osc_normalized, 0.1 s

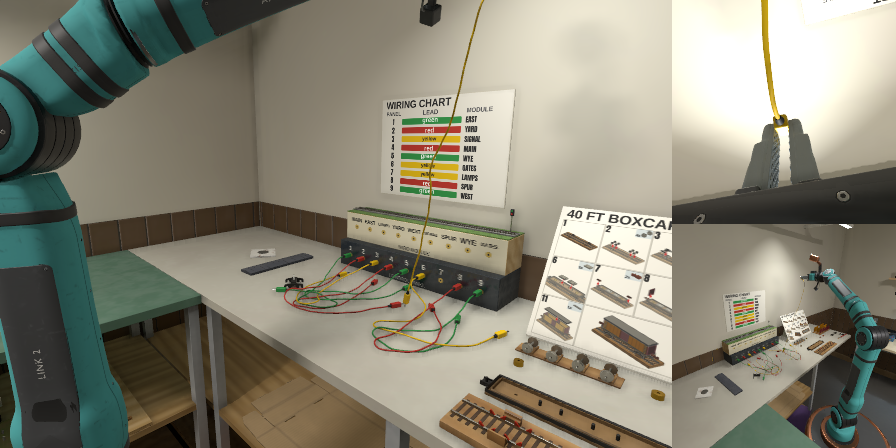R 421 -532 666, 84 -53 -8, 54 84 0, 11. Camera -335 -447 417, 95 22 -21, 22 -97 0

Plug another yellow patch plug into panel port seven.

[-0.086, 0.044, -0.123, 0.036, 0.044, 0.006, 1.00]
